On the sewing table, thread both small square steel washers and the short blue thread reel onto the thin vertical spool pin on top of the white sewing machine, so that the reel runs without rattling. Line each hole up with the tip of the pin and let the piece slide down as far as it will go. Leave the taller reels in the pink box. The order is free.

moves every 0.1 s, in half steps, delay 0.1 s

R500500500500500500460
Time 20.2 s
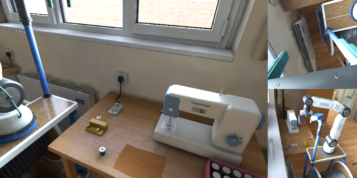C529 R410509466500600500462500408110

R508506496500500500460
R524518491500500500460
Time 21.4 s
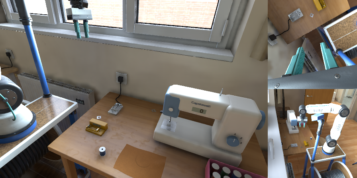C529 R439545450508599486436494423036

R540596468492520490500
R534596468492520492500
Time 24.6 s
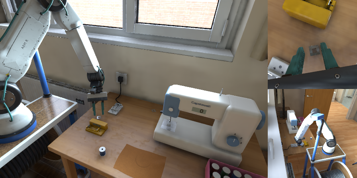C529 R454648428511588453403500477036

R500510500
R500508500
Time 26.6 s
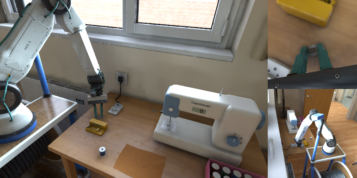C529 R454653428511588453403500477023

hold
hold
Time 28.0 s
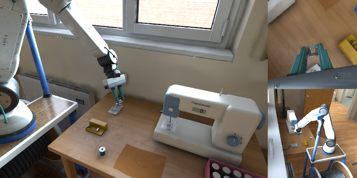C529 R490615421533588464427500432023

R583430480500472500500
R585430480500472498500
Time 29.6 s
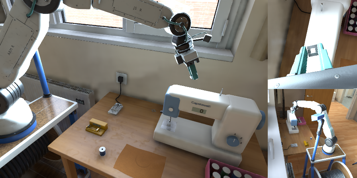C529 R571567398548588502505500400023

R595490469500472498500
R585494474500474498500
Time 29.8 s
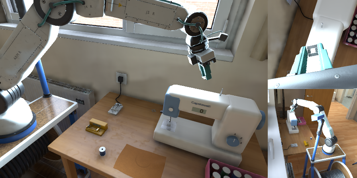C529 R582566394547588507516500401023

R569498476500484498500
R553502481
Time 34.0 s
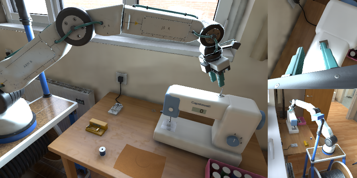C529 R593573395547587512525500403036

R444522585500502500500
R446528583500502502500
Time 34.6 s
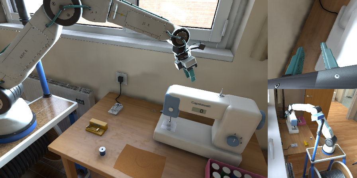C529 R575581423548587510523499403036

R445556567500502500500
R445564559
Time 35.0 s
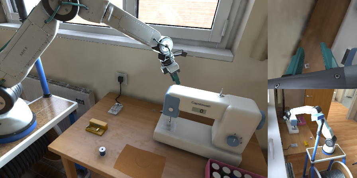C529 R561596439548587510521499402036

R450580541500502502500
R454584534
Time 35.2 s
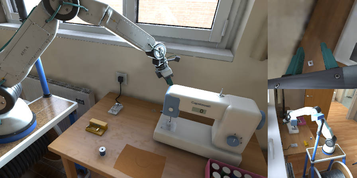C529 R557602443548587510520500402036

R455588528500502500500
R457592520500504500500
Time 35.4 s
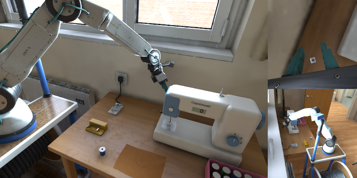C529 R551614448548587509520500402036

R461592516
R469590512500502500500
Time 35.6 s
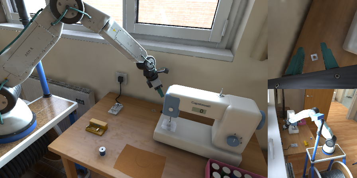C529 R547622450548587508518500402036

R474584509
R480572505
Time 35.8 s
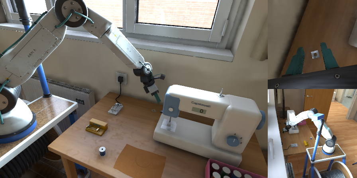C529 R544632451548587508518500402036

R486556503
R492538500
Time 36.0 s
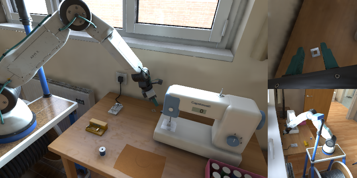C529 R541642452548587508517500402036

R496524500
R500512500
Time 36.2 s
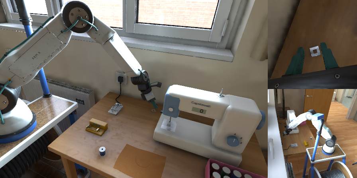C529 R540646452548587508517500402036

hold
hold
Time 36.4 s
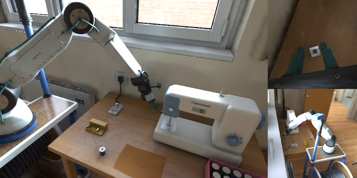C529 R540647452548587508517500402036

hold
R500508498500496500500
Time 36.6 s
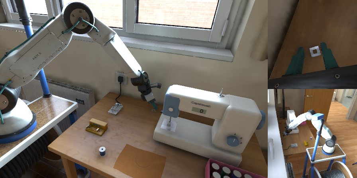C529 R540647452548587508517500402036

R498518496500492500500
R498522498500490500500
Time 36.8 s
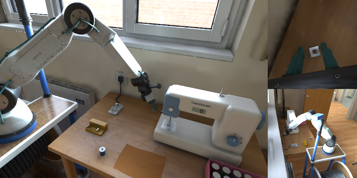C529 R540647452548587509519500402036

R500520500500490500500
R500514500
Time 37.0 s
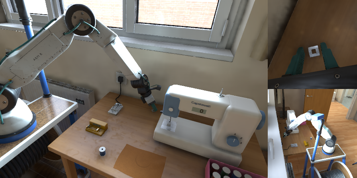C529 R540650452547587511523499403036

R500510500
R500508500
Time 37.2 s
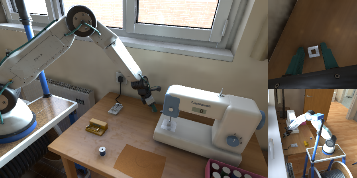C529 R540652452547587512525500403036

R500506500
hold
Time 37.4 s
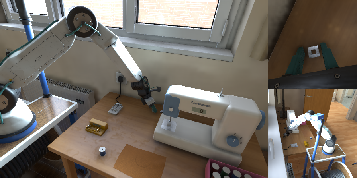C529 R540653452547587512525500403036

R500502498
R500502498500500500464
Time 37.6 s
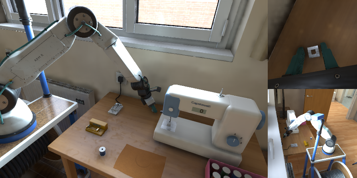C529 R540653452547587512525500403036

hold
hold
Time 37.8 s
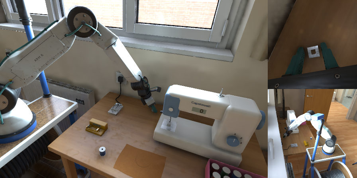C529 R540653452547587512525500403036

hold
hold
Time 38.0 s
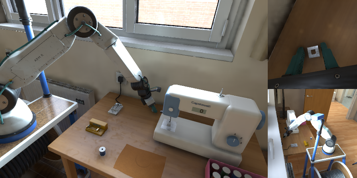C529 R540653452547587512525500403033

hold
R500502500
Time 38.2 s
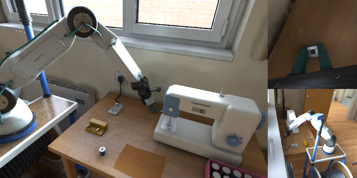C529 R540653451547587512525500403023

hold
hold
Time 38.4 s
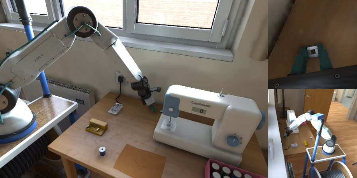C529 R540653451547587512525500403023

R502484500
R504462500
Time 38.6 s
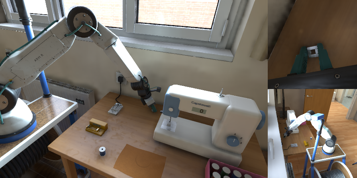C529 R540653451547587512525500403023

R506440500
R510428499
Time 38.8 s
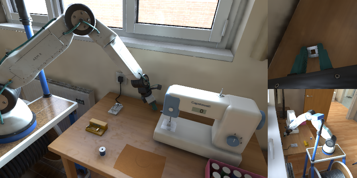C529 R541647451547587512525500403023

R516412495
R522402491
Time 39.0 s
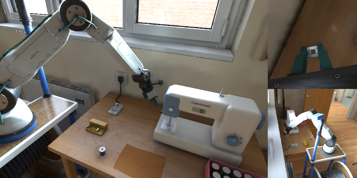C529 R542641451547587512525500403023

R525400487
R529402482
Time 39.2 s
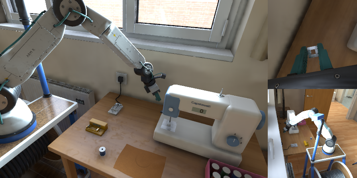C529 R545627450547587512525500403023

R535404476
R539406470
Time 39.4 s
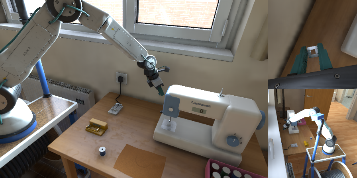C529 R548617448547587512525500403023

R540410464
R542414458
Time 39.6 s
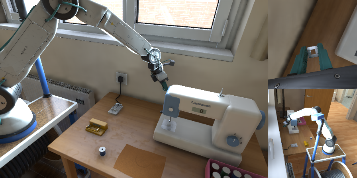C529 R552606444547587512525500403023

R546422452
R549424445
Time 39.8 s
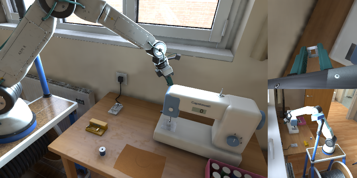C529 R556599441547587512525500403023

R551430441
R553438437
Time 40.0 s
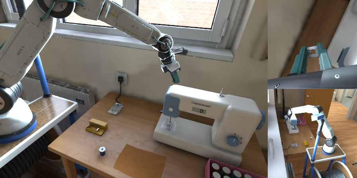C529 R563589433547587512525500403023

R557446431
R556452427
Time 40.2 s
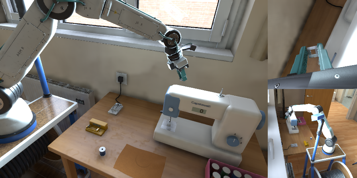C529 R567584428547588512525500403023

R558456423
R558460423
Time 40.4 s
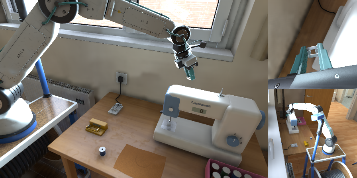C529 R574578419547588512525500403023

R560468421
R560472421
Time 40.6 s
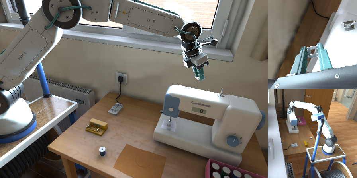C529 R582573409547588512525500403023

R556480425
R553488433
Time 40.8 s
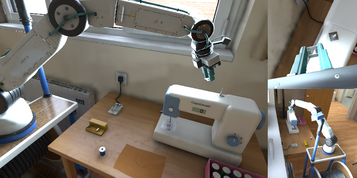C529 R588570400547588512525500403023

R543500448
R532510462
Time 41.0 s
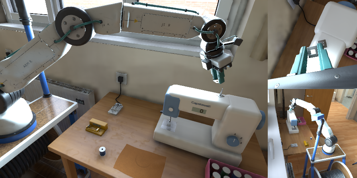C529 R594569393547588512525500403023

R519512481
R508514492
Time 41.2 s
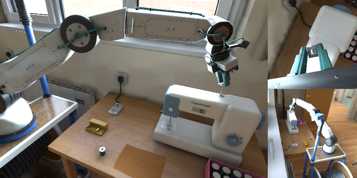C529 R597571389547588512525500403023

R502508500
R500504500500498500500
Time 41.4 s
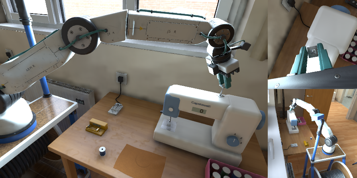C529 R597572389547587512525500403023

hold
hold
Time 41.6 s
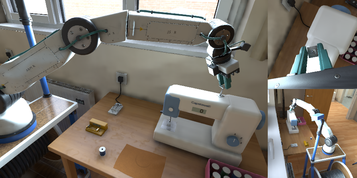C529 R597572389547587512525500403023

R500504502
R500510502
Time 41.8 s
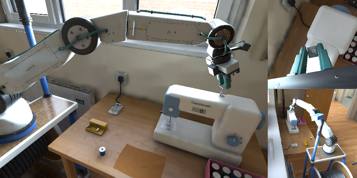C529 R597572389547587512525500403023

R500516502
R500520500
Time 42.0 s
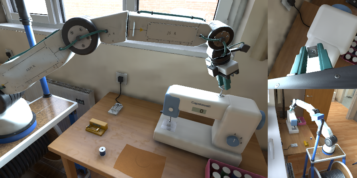C529 R597574389547587512525500403023

R500524500
R498526500
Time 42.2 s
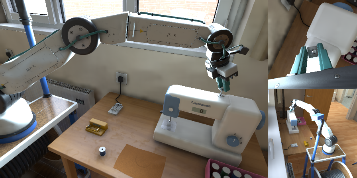C529 R597576389547587512525500403023

R500522500
R500516500
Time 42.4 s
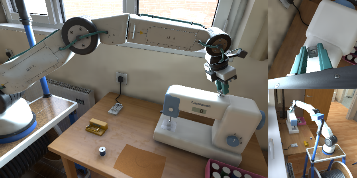C529 R597579389547587512525500403023

R500514500
R500510500
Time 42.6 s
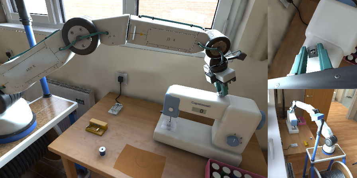C529 R597581389547587512525500403023

R500508500
R498506500
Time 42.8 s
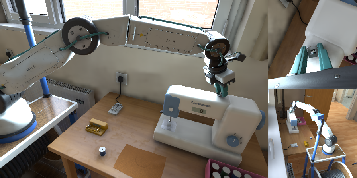C529 R597582389547587512525500403023

hold
R500502500
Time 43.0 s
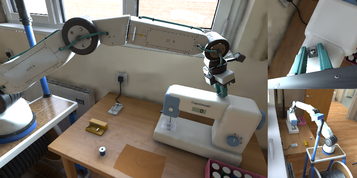C529 R597582389547587512525500403023

hold
hold
